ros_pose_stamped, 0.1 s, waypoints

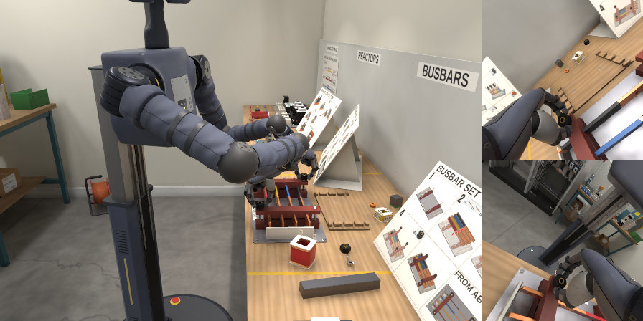R 363 -18 944, -3 1 -100, -99 -14 3, 22, tips 14 27 124, 24 63 126, 5 63 126, -10 43 56, -22 42 51. L 481 238 942, 1 4 -100, -99 -14 -2, 21, tips 16 -28 125, 23 -64 125, 6 -64 125, -10 -43 56, -22 -42 51. Base. Camera 559 -986 1464, -24 90 -36, 97 25 -1
right_pose: {position: {x: 0.3632, y: -0.0178, z: 0.9438}, orientation: {x: 0.754, y: -0.657, z: -0.013, w: 0.007}}
right_gripper: {position: 0.0216}
right_thumb: {thumb_x: 0.0145, thumb_y: 0.0265, thumb_z: 0.1239}
right_index: {index_x: 0.0240, index_y: 0.0629, index_z: 0.1256}
right_middle: {middle_x: 0.0055, middle_y: 0.0633, middle_z: 0.1256}
right_ring: {ring_x: -0.0101, ring_y: 0.0433, ring_z: 0.0557}
right_little: {little_x: -0.0222, little_y: 0.0415, little_z: 0.0507}
left_pose: {position: {x: 0.4812, y: 0.2381, z: 0.9418}, orientation: {x: -0.755, y: 0.656, z: 0.007, w: 0.019}}
left_gripper: {position: 0.0209}
left_thumb: {thumb_x: 0.0156, thumb_y: -0.0282, thumb_z: 0.1245}
left_index: {index_x: 0.0231, index_y: -0.0642, index_z: 0.1251}
left_middle: {middle_x: 0.0059, middle_y: -0.0641, middle_z: 0.1254}
left_ring: {ring_x: -0.0100, ring_y: -0.0431, ring_z: 0.0559}
left_little: {little_x: -0.0218, little_y: -0.0421, little_z: 0.0511}
base: {forward: 0.0000, left: 0.0000, turn_left: 0.000}

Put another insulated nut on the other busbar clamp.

right_pose: {position: {x: 0.3631, y: -0.0175, z: 0.9427}, orientation: {x: 0.713, y: -0.701, z: -0.014, w: 0.007}}
right_gripper: {position: 0.0071}
right_thumb: {thumb_x: 0.0161, thumb_y: 0.0412, thumb_z: 0.1203}
right_index: {index_x: 0.0222, index_y: 0.0540, index_z: 0.1226}
right_middle: {middle_x: 0.0060, middle_y: 0.0561, middle_z: 0.1221}
right_ring: {ring_x: -0.0102, ring_y: 0.0435, ring_z: 0.0555}
right_little: {little_x: -0.0219, little_y: 0.0415, little_z: 0.0506}
left_pose: {position: {x: 0.4817, y: 0.2391, z: 0.9410}, orientation: {x: -0.713, y: 0.701, z: 0.006, w: 0.019}}
left_gripper: {position: 0.0052}
left_thumb: {thumb_x: 0.0165, thumb_y: -0.0433, thumb_z: 0.1205}
left_index: {index_x: 0.0220, index_y: -0.0572, index_z: 0.1231}
left_middle: {middle_x: 0.0058, middle_y: -0.0569, middle_z: 0.1228}
left_ring: {ring_x: -0.0102, ring_y: -0.0434, ring_z: 0.0557}
left_little: {little_x: -0.0215, little_y: -0.0421, little_z: 0.0511}
